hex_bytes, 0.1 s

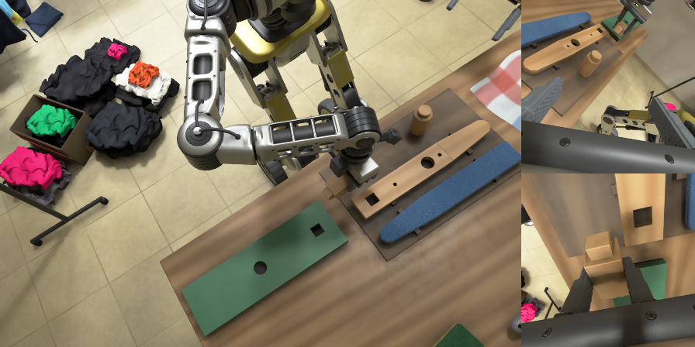R 51 898 358, -11 99 -7, 54 0 -84, 37. L 350 784 668, -62 46 -64, -79 -35 51, 110. Base. Camera 998, -14 91 39, 99 16 0

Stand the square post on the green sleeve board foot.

7AD8117FE7F88DD817FFF800800800800800800000800800800
